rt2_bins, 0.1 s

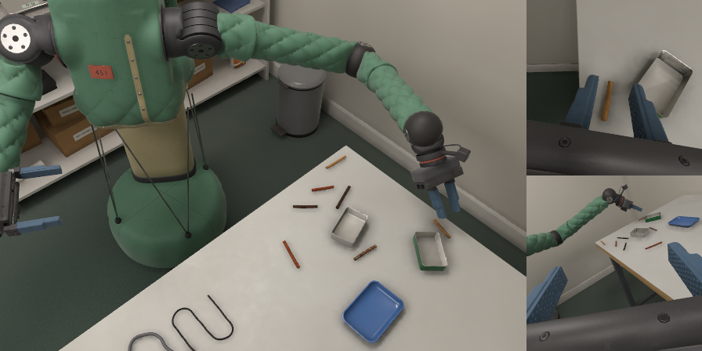R 655 -51 259, -14 99 -7, 99 13 -10, 110. L 662 819 73, 71 25 -66, 33 -94 0, 34. Camera 1217 294 949, -63 8 -77, 12 99 0

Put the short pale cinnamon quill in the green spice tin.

0 128 128 128 128 128 128 0 130 128 124 128 128 128 208
